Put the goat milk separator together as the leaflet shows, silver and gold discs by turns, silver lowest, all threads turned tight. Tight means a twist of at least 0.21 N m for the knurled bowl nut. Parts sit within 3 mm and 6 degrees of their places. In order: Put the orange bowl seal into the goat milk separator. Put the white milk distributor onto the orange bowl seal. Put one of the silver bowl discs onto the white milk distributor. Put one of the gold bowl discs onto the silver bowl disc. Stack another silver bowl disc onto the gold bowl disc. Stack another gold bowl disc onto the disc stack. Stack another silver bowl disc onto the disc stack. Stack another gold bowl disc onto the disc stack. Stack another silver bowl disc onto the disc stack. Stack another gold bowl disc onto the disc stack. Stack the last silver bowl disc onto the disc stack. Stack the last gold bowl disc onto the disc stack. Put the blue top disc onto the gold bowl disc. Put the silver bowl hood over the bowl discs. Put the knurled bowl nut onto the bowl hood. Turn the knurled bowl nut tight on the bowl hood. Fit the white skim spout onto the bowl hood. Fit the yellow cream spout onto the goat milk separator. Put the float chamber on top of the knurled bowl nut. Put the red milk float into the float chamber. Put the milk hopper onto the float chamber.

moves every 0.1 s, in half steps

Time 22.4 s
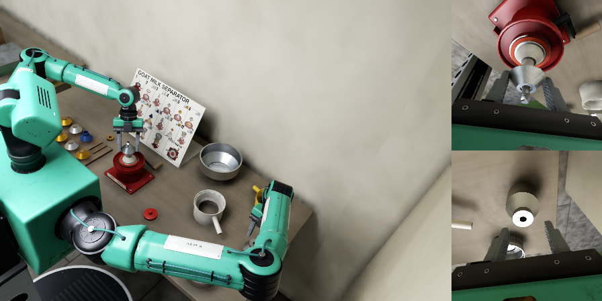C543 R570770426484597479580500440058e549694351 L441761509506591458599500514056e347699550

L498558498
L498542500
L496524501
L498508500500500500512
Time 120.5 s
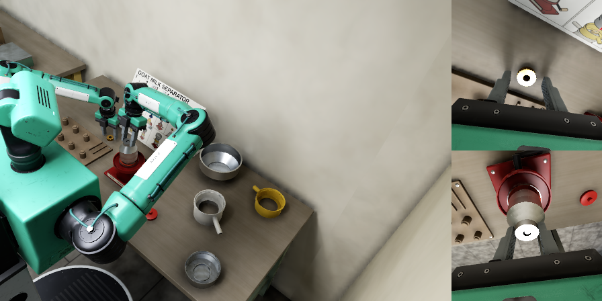C543 R439750511484596478580499440037e504673452 L407795566500600500593500463052e320712544

R500520498 L499520496
R500508498
R500498498
R500498498500500500513 L500498498500500500474
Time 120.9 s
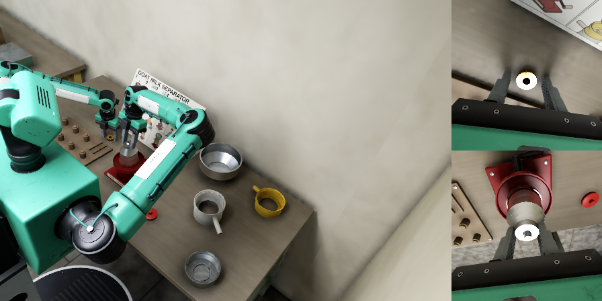C543 R439753511484596478580499440037e504674452 L407797566500600500593500463052e321713544

hold
hold
hold
hold
L500498498500500500495
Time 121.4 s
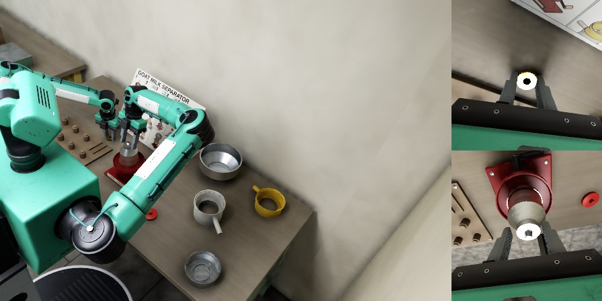C543 R439753511484596478580499440050e504674452 L406797566500600500593499463029e321713544

R499498496
hold
hold
R500480498 L500480498
R502462498 L501458494502496500500
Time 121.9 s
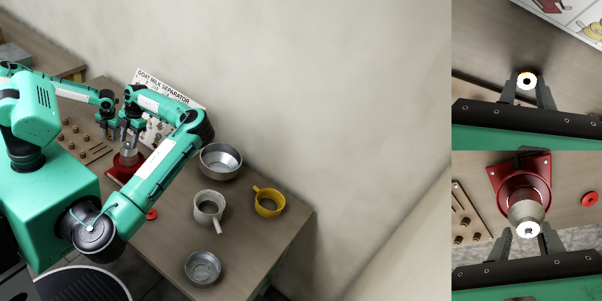C543 R438750511484596478580499440050e504674452 L406795566501600500593499463029e320713544

R507444493502502500500 L511424478502484500500
R520440485502502498528 L523398461500472502500e509466505
R557456470504502497500 L537384443500462502500e517460508
R591486456506502497500 L545386429500456500500e525464509
